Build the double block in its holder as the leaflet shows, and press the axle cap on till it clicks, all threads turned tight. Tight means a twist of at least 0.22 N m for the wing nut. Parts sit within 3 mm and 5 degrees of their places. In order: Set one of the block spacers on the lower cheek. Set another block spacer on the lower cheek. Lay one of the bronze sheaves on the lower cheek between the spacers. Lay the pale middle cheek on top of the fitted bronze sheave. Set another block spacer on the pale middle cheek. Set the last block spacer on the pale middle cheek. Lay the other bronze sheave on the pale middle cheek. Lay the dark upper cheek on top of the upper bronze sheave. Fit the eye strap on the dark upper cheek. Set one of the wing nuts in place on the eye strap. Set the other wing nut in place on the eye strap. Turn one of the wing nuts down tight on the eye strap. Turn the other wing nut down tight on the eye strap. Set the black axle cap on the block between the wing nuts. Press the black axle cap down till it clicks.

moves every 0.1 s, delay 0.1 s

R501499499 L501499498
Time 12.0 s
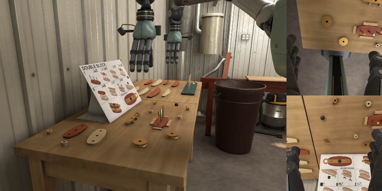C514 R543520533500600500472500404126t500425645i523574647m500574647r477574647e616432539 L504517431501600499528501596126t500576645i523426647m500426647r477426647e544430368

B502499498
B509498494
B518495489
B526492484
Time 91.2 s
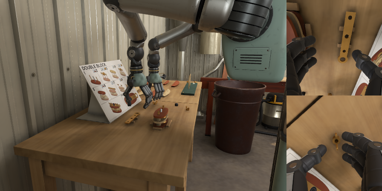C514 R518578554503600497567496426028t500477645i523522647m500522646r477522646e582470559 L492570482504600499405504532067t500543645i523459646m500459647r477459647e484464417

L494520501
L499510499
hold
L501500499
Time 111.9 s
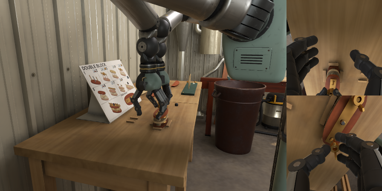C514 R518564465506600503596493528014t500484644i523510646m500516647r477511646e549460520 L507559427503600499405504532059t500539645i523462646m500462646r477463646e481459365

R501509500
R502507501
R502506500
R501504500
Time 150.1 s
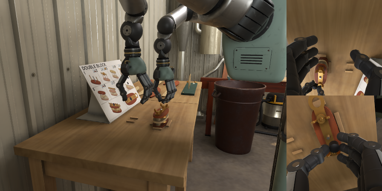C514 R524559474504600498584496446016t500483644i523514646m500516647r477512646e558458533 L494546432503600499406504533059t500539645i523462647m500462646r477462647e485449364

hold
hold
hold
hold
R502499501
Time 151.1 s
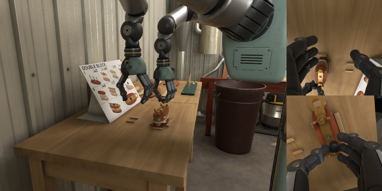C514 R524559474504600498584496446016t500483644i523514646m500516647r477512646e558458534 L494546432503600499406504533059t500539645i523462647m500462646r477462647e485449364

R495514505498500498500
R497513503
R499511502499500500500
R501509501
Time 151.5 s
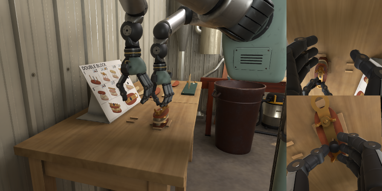C514 R522566475506600495584492446016t500483644i523514646m500516647r477512646e557463534 L494546432503600499406504533059t500539645i523462647m500462646r477462647e485449364

R501507500
R501507500
hold
hold
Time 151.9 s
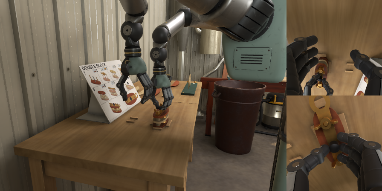C514 R522569476506600495584492446016t500483644i523514646m500516647r477512646e556465534 L494546432503600499406504533059t500539645i523462647m500462646r477462647e485449364

hold
R502500500t500501500m500496499
Rm500499500
Rt500499500m500501500
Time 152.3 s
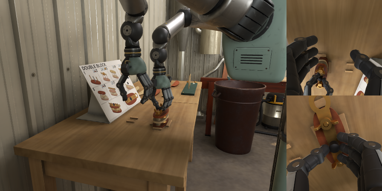C514 R522569475506600495583492446017t500482645i523514646m500516647r477512646e556465534 L494546432503600499406504533059t500539645i523462647m500462646r477462647e485449364

Ri500501500r500501500
Rt500499500i500502500m500501500r500502500
R501498500t500499500m500501500
R501493500t500497500i500504500m500503500r500504500
R502489501t500496500i500504500m500504500r500504500
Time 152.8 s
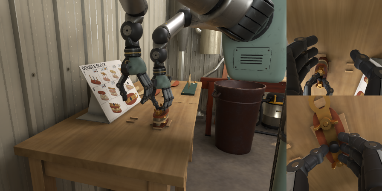C514 R522568475506600495584492446021t500480645i523516646m500519648r477514646e556464534 L494546432503600499406504533059t500539645i523462647m500462646r477462647e485449364

R502488501i500505500r500507500
R501489500t500499500m500502499
R501493500m500500499
hold
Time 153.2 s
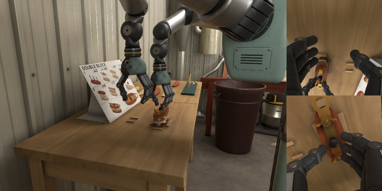C514 R522564476506600495584492446026t500478645i523521647m500521647r477520646e557462535 L494546432503600499406504533059t500539645i523462647m500462646r477462647e485449364

hold
R502500500501500500500t500502500i500498500m500498500r500499500
R502500500502500501500t500505500i500495500m500495500r500496500
R502500500m500495500
R502501500t500505500i500495500m500495500r500496500
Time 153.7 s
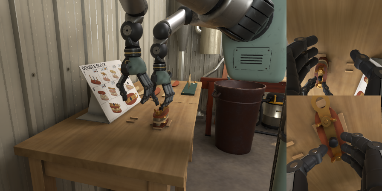C514 R522564475505600496584494445021t500480645i523518647m500518647r477519646e557462534 L494546432503600499406504533059t500539645i523462647m500462646r477462647e485449364

R502501501t500505500i500495500m500495500r500496500
R502501501t500505500i500495500m500495500r500496500
R501501500t500505500i500495500m500495500r500496500
R501501500t500505500i500495500m500495500r500496500
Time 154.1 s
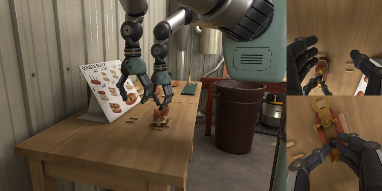C514 R522565476505600496584494445009t500486645i523513647m500513647r477514646e557462534 L494546432503600499406504533059t500539645i523462647m500462646r477462647e485449364

R502503500t500505500i500495500m500495500r500496500
R502505501t500505500i500495500m500494500r500496500
R501506501t500505500i500495500m500495500r500496500
R501509501m500499500r500496501
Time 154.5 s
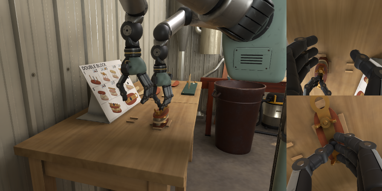C514 R522566475505600496584494446001t500490645i523508647m500509647r477510646e556463534 L494546432503600499406504533059t500539645i523462647m500462646r477462647e485449364

R501512501t500500499r500496500
R501512501t500506497i500497499m500494498r500498499
R503513500
R503513500t500505499i500498499
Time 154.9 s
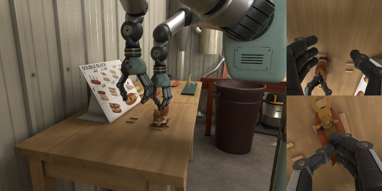C514 R522567476505600496584494445002t500492644i523503646m500512648r477506646e556464534 L494546432503600499406504533059t500539645i523462647m500462646r477462647e485449364

R503513500
hold
hold
R504508500t500502500m500495499
R504503500t500499500m500499500
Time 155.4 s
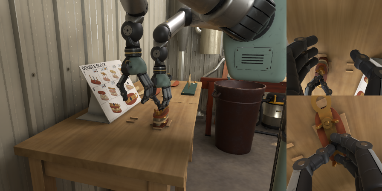C514 R522567476505600496584494445002t500492644i523502646m500512648r477506646e556464534 L494546432503600499406504533059t500539645i523462647m500462646r477462647e485449364

R503497500i500501500m500501500r500501500e500495498
R503491500t500499500
R503487500t500499500i500502500m500502500r500502500
R502486500t500495500i500507500m500503499r500505500
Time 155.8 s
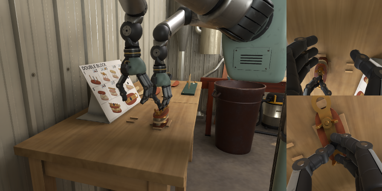C514 R522565476505600496584494445004t500491644i523503646m500513648r477506646e557461534 L494546432504600499406504533059t500539645i523462647m500462646r477462647e485449364

R502491500t500491501i500512501m500505500r500509501
Rt500488501i500515501m500507499r500511501
Rt500487501i500514501m500509500r500512501
Rt500487500i500513500m500511499r500512500
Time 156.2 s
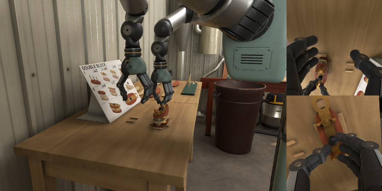C514 R522562476505600496584494445019t500482645i523516647m500519647r477516646e557460534 L494546432503600499406504533059t500539645i523462647m500462646r477462647e485449364

Rt500487500i500512500m500511500r500512500
Rt500487500i500512500m500512500r500512500
Rt500487500i500512500m500512500r500512500
Rt500487500i500512500m500512500r500512500
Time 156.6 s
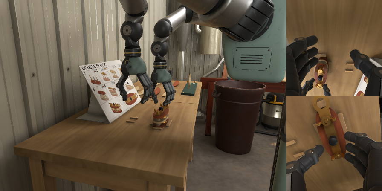C514 R522562476505600496584494445047t500468645i523530647m500532647r477530647e557460534 L494546432503600499406504533059t500539645i523462647m500462646r477462647e485449364

Rt500487500i500512500m500512500r500512500
R501498500501496500500i500510500r500509500
R501497500501489501500i500506500m500504500r500506500
R501499501501487502500
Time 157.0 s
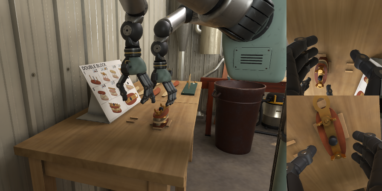C514 R522562476505600498586494449072t500455645i523543647m500545647r477543647e557459533 L494546432503600499406504533059t500539645i523462647m500462646r477462647e485449364

R502505501501488502500t500499500
R502506501500492501500
hold
hold
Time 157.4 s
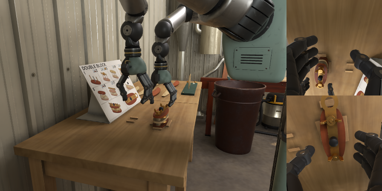C514 R522563476504600499593496463074t500454645i523545647m500545647r477545647e557459533 L494546432503600499406504533059t500539645i523462647m500462646r477462647e485449364

R501501500
R501507499
R501513499500499501500
R501517500
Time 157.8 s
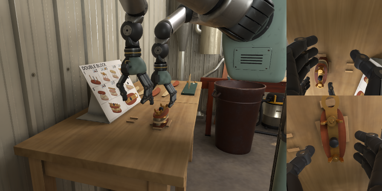C514 R522566476504600499593496463074t500454645i523545647m500545647r477545647e556461532 L494546432503600499406504533059t500539645i523462647m500462646r477462647e485449364

R502517501
R502516501
R501513500
R501508500
